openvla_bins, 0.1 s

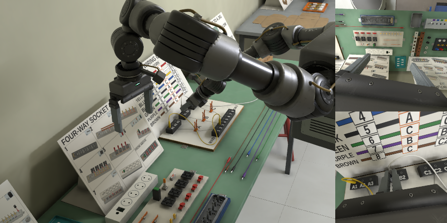R 73 -18 1922, -60 48 64, 45 -45 77, 7. L -89 17 1139, 5 87 49, -62 41 -67, 110. Base. Camera 998, -5 -87 -49

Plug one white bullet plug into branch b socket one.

128 129 129 128 128 128 0 128 128 128 128 128 128 255 128 128 128
